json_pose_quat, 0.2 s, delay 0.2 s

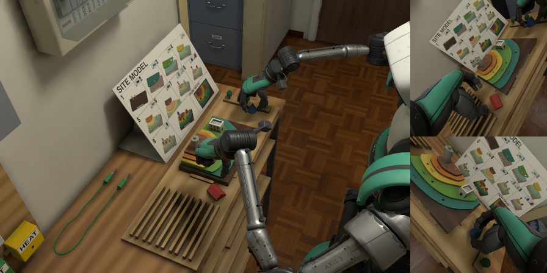R 527 -222 74, 0 0 -100, 96 29 0, 25, tips 15 25 124, 24 66 125, 7 65 125, -10 41 61, -22 40 56. L 504 125 138, 1 1 -100, -89 46 0, 43, tips 15 -18 124, 24 -76 125, 6 -76 125, -10 -40 66, -22 -39 59. Base. Camera 190 780 973, 33 -63 -70, -90 -43 -4
{"right": {"position": [0.527, -0.222, 0.074], "rotation": [0.001, 0.594, 0.804, -0.001], "gripper": 0.025, "thumb": [0.015, 0.025, 0.124], "index": [0.024, 0.066, 0.125], "middle": [0.007, 0.065, 0.125], "ring": [-0.010, 0.041, 0.061], "little": [-0.022, 0.040, 0.056]}, "left": {"position": [0.504, 0.125, 0.138], "rotation": [0.007, -0.518, 0.855, 0.004], "gripper": 0.043, "thumb": [0.015, -0.018, 0.124], "index": [0.024, -0.076, 0.125], "middle": [0.006, -0.076, 0.125], "ring": [-0.010, -0.040, 0.066], "little": [-0.022, -0.039, 0.059]}, "base": [0.000, 0.000, 0.000]}

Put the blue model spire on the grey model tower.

{"right": {"position": [0.562, -0.132, 0.105], "rotation": [0.003, 0.560, 0.828, -0.001], "gripper": 0.011, "thumb": [0.015, 0.029, 0.124], "index": [0.023, 0.063, 0.124], "middle": [0.007, 0.064, 0.125], "ring": [-0.010, 0.041, 0.062], "little": [-0.021, 0.040, 0.056]}, "left": {"position": [0.505, 0.125, 0.137], "middle": [0.006, -0.077, 0.125]}}
